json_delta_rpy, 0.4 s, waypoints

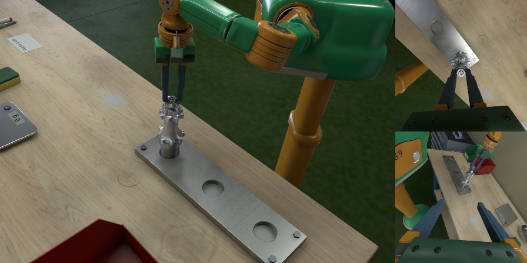R 336 -82 1221, -5 79 -61, 92 28 28, 80. L 344 261 1104, 1 0 -100, 98 19 1, 21. Camera 317 969 1628, -4 -75 -66, -100 -1 8

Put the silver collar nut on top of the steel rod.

{"right": {"position": {"x": 0.0, "y": -0.4, "z": 0.0}, "rotation": {"roll": 0.0, "pitch": -0.1, "yaw": 0.0}}, "left": {"position": {"x": 0.1, "y": 0.0, "z": -1.8}, "rotation": {"roll": -0.1, "pitch": 0.2, "yaw": -43.8}, "grip": 0.00}}
